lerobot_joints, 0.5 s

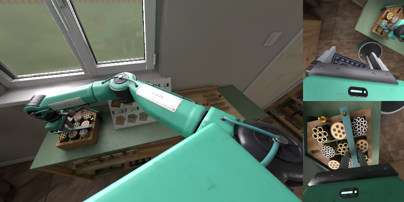R joints 85 -20 -100 51 -88 80 -3, 581 245 120, 0 0 -100, -96 29 0, 28. L joints -12 119 22 98 119 -94 17, 491 507 442, 0 0 -100, 0 -100 0, 110. Torso joints 646. Base. Head -28 48. Camera 125 -34 656, 59 -32 -74, -48 -88 0
{"right_j1.pos": 85.3, "right_j2.pos": -19.9, "right_j3.pos": -100.4, "right_j4.pos": 50.7, "right_j5.pos": -88.0, "right_j6.pos": 80.2, "right_j7.pos": -2.7, "right_grip.pos": 25, "left_j1.pos": -12.0, "left_j2.pos": 118.9, "left_j3.pos": 22.4, "left_j4.pos": 97.5, "left_j5.pos": 119.1, "left_j6.pos": -94.0, "left_j7.pos": 17.4, "left_grip.pos": 100, "t1.pos": 646.2, "forward.pos": 0.0, "left.pos": 0.0, "turn_left.pos": 0.0, "pan.pos": -28.5, "tilt.pos": 47.8}

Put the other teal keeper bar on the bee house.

{"right_j1.pos": 92.2, "right_j2.pos": -13.3, "right_j3.pos": -96.3, "right_j4.pos": 61.5, "right_j5.pos": -84.9, "right_j6.pos": 84.9, "right_j7.pos": -2.9, "right_grip.pos": 25, "left_j1.pos": -12.0, "left_j2.pos": 119.0, "left_j3.pos": 22.4, "left_j4.pos": 97.6, "left_j5.pos": 119.1, "left_j6.pos": -93.9, "left_j7.pos": 17.4, "left_grip.pos": 100, "t1.pos": 646.3, "forward.pos": 0.0, "left.pos": 0.0, "turn_left.pos": 0.0, "pan.pos": -28.4, "tilt.pos": 47.8}
